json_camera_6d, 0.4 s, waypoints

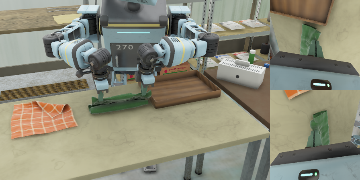R -151 34 1291, -6 75 65, -29 -64 71, 2. L 39 9 1343, -6 75 66, 28 64 -71, 2. Base. Camera 757, 0 -87 -49
{"right": {"position": [-0.151, 0.034, 1.291], "rotation": [-0.956, 0.146, -0.255, -0.288, -0.641, 0.711], "gripper": 0.002}, "left": {"position": [0.039, 0.009, 1.343], "rotation": [0.959, -0.137, 0.248, 0.277, 0.644, -0.713], "gripper": 0.002}, "base": [0.000, 0.000, 0.000]}

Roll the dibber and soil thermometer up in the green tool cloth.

{"right": {"position": [-0.142, 0.095, 1.290], "rotation": [-0.956, 0.139, -0.259, -0.283, -0.669, 0.687], "gripper": 0.000}, "left": {"position": [0.048, 0.069, 1.343], "rotation": [0.959, -0.137, 0.249, 0.274, 0.672, -0.688], "gripper": 0.000}, "base": [0.000, 0.000, 0.000]}
